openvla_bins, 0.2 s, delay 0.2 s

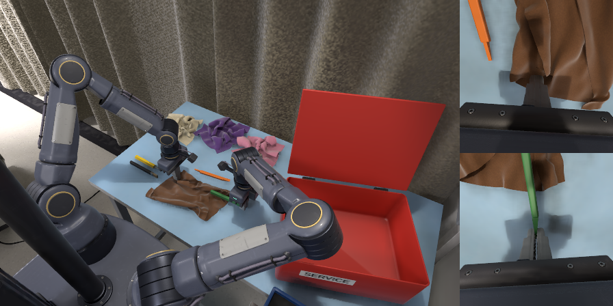R 47 177 987, 0 70 72, 53 -61 59, 3. L -200 88 1102, 0 70 72, -54 61 -59, 0. Base. Camera 868, 0 -70 -72

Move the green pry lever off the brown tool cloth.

128 125 127 128 128 128 3 128 126 126 128 128 128 7 128 128 128
